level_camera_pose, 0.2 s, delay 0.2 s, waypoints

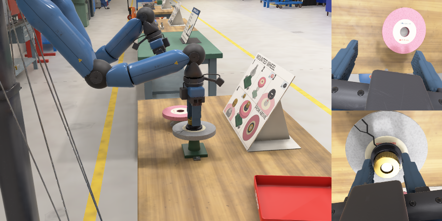R 80 476 1276, -1 100 0, -20 0 98, 49. L -5 367 1619, 37 93 -8, -6 -6 -100, 94. Base. Camera 597, -1 33 95, 100 3 0
R520619569499600500480500598049 L499592655537593492494494400094 B500500500

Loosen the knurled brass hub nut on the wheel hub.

R520619569499600500479500598030
